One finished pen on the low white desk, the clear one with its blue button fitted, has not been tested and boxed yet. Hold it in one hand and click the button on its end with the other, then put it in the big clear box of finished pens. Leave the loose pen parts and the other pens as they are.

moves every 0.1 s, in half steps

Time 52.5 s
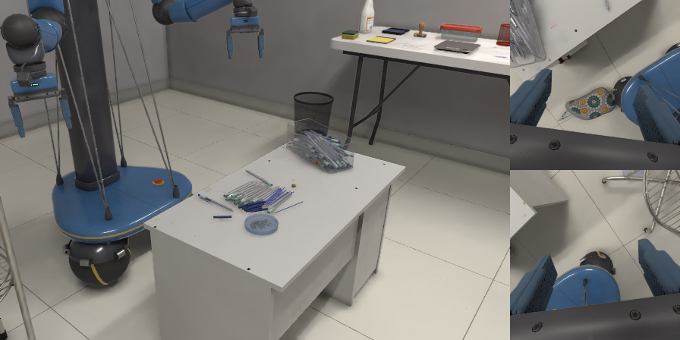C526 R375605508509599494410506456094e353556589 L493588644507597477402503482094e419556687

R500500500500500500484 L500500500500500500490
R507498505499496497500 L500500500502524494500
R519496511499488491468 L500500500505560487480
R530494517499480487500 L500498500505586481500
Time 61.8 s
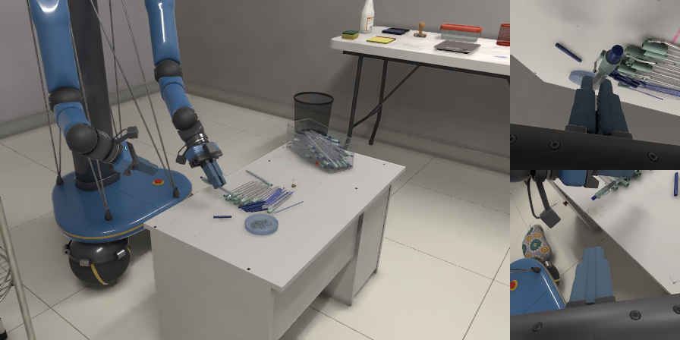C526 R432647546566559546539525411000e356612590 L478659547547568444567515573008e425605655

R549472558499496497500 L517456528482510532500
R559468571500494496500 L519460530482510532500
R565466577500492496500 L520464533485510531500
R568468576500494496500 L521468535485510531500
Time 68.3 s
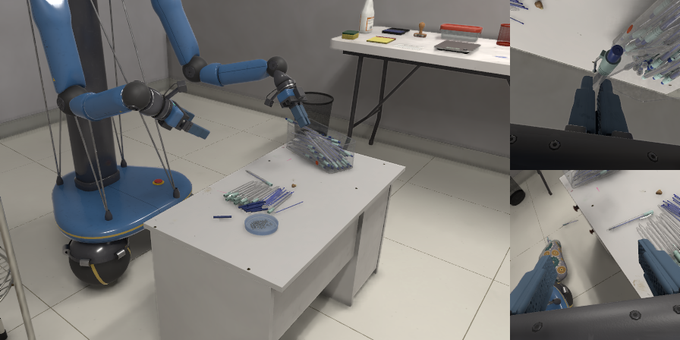C526 R459625577564556553553519417094e361612593 L547638620545571446565516574008e446606678

L567516567511492481500
L558524557511494483500
L542534543509494488500
L528540529505496491500
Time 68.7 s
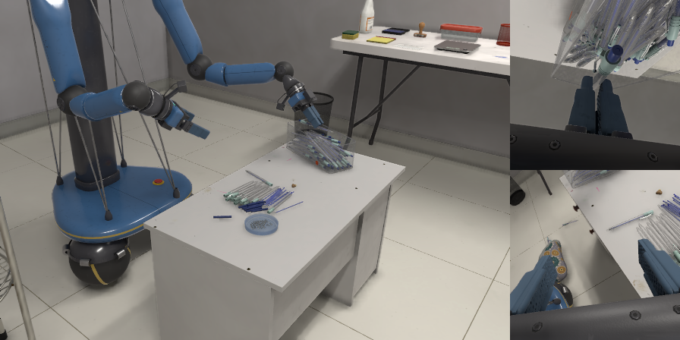C526 R459625577564556553552519417094e361612593 L560644633556569453563502578008e450605680

L515536516
L506530507
L502520501
L498510499
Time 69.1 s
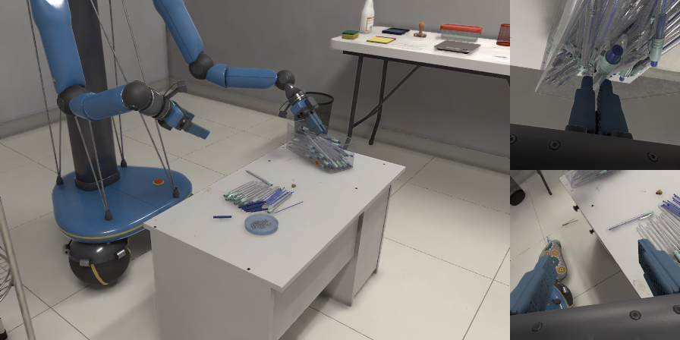C526 R459625577564556553552519417094e361612593 L562651635557568454562500578008e451604681

hold
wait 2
L500500500500500500511
hold
hold
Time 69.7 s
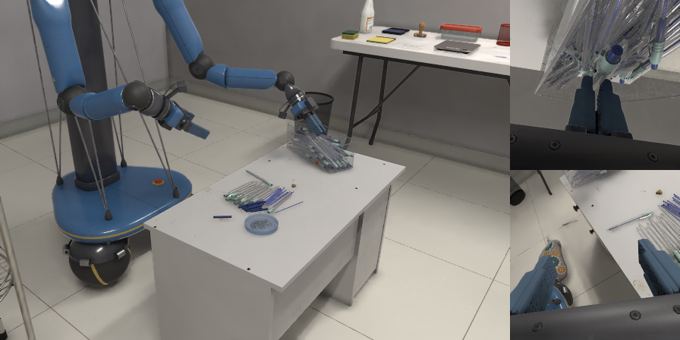C526 R459625577564556553553519417094e361612593 L562651635558568454562500578008e451604681

hold
hold
hold
L497486501
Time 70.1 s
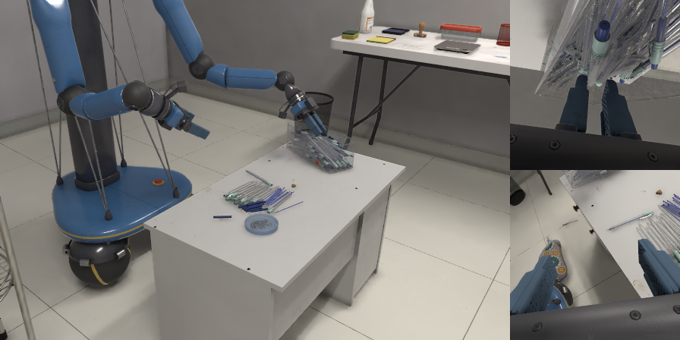C526 R459625577564556553553519417094e361612593 L562651635557568454562500578019e451604681

L495462502
L490438509
L481422517
L471418521500500500540
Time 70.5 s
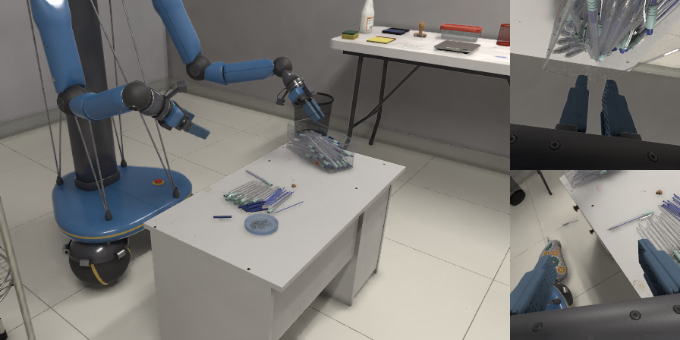C526 R459625577564556553553519417094e361612593 L559637638558568454562500578019e448606682

L467424526500500500540
L469434527500500500540
L470448523500500500540
L479466518500500500540
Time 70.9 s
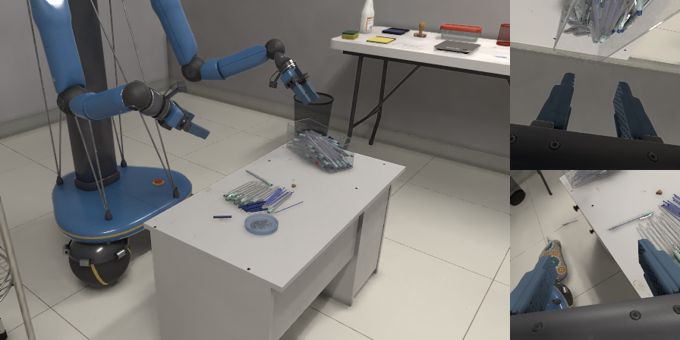C526 R459625577564556553553519417094e361612593 L552623643558568455562500579054e443608684

L490486509500500500540
L499496502500500500535
hold
hold
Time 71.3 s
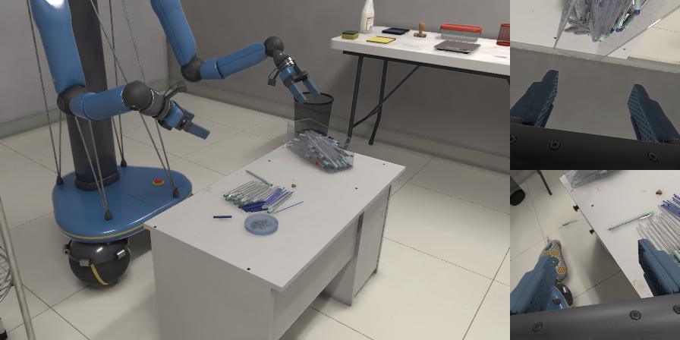C526 R459625577564556553552519417094e361612593 L551622644558568455562500579088e443608684

hold
hold
hold
hold
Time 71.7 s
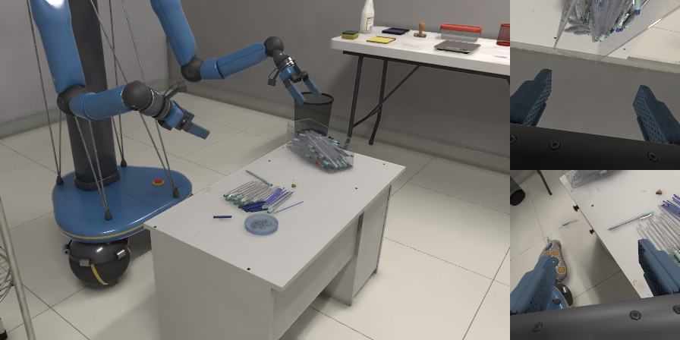C526 R459625577564556553553519417094e361612593 L551622644558568455562500579094e443608684

hold
hold
hold
hold
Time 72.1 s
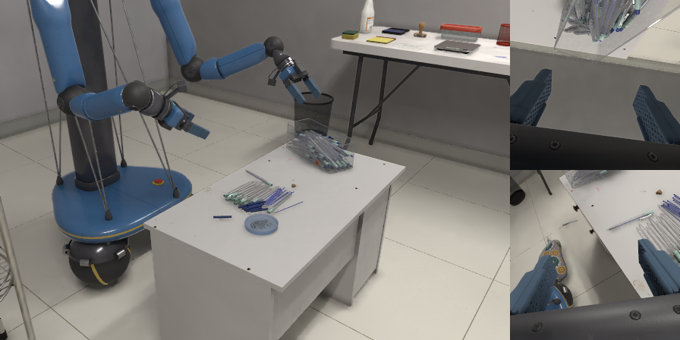C526 R459625577564556553553519417094e361612593 L551622644558568455562500579094e443608684

done
